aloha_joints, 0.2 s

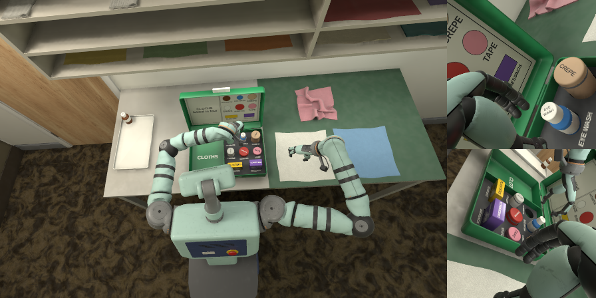R joints 117 134 -84 122 164 -89 -24, 367 -380 181, 0 0 -100, 46 89 0, 48, tips 13 9 104, 18 69 106, 3 70 105. L joints 103 23 -55 94 88 -107 90, 541 -120 124, 1 0 -100, -86 51 -1, 36, tips 13 -15 104, 18 -64 105, 3 -64 105. Torso joints 102. Base. Camera -11 -97 1209, 40 5 -92, -4 -100 -7
[1.801, 0.401, -0.959, 1.642, 1.535, -1.866, 1.567, 0.45, 0.013, -0.015, 0.104, 0.018, -0.064, 0.105, 0.003, -0.064, 0.105, 2.037, 2.335, -1.469, 2.136, 2.859, -1.548, -0.411, 0.60, 0.013, 0.009, 0.104, 0.018, 0.069, 0.106, 0.003, 0.070, 0.105, 0.102, 0.000, 0.000, 0.000]

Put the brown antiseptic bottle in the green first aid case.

[1.782, 0.507, -0.952, 1.761, 1.599, -1.909, 1.625, 0.45, 0.013, -0.015, 0.104, 0.018, -0.064, 0.105, 0.003, -0.064, 0.105, 2.037, 2.335, -1.469, 2.135, 2.859, -1.549, -0.411, 0.60, 0.013, 0.009, 0.104, 0.018, 0.069, 0.106, 0.003, 0.070, 0.105, 0.102, 0.000, 0.000, 0.000]
